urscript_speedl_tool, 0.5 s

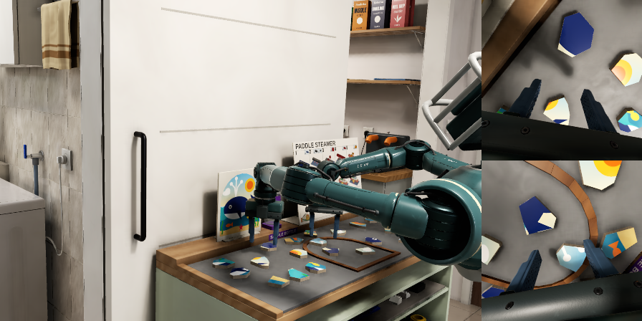R 287 463 1518, -1 100 1, -99 -1 15, 65. L 86 458 1418, 0 100 0, 97 0 -25, 62. Base. Camera 520, 1 15 99, 100 -4 0

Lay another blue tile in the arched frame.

speedl(in_tool([0.086, -0.046, 0.017, 0.01, 0.00, 0.17]), a=5) # right
rq_move(104) # right
speedl(in_tool([0.000, 0.000, 0.000, 0.00, 0.00, 0.00]), a=5) # left
rq_move(112) # left
set_base([0.000, 0.000, 0.000])
